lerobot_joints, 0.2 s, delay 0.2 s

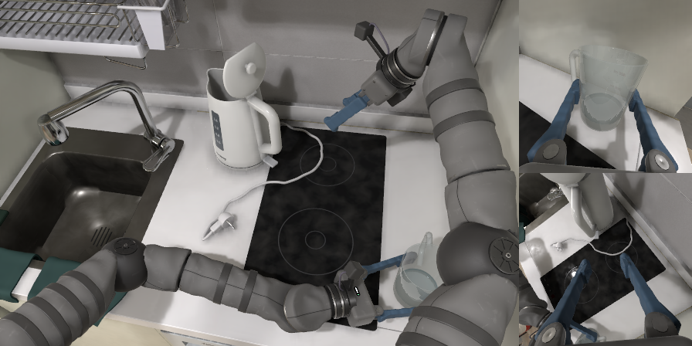R joints 94 27 -73 45 -107 105 -77, 734 -187 243, 16 52 -84, 90 -42 -9, 58. L joints 65 -7 -103 80 -23 -34 -69, 482 -379 52, 43 -89 -13, -90 -44 0, 89. Camera 116 -207 849, 57 20 -79, 22 -97 -9
{"right_j1.pos": 94.4, "right_j2.pos": 27.2, "right_j3.pos": -72.8, "right_j4.pos": 45.2, "right_j5.pos": -107.0, "right_j6.pos": 104.7, "right_j7.pos": -76.5, "right_grip.pos": 47, "left_j1.pos": 65.0, "left_j2.pos": -7.1, "left_j3.pos": -103.1, "left_j4.pos": 80.5, "left_j5.pos": -22.5, "left_j6.pos": -33.7, "left_j7.pos": -68.6, "left_grip.pos": 72}

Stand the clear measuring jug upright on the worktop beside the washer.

{"right_j1.pos": 94.4, "right_j2.pos": 27.2, "right_j3.pos": -72.8, "right_j4.pos": 45.1, "right_j5.pos": -107.0, "right_j6.pos": 104.7, "right_j7.pos": -76.5, "right_grip.pos": 47, "left_j1.pos": 64.9, "left_j2.pos": -7.1, "left_j3.pos": -103.1, "left_j4.pos": 80.4, "left_j5.pos": -22.8, "left_j6.pos": -33.7, "left_j7.pos": -68.5, "left_grip.pos": 90}
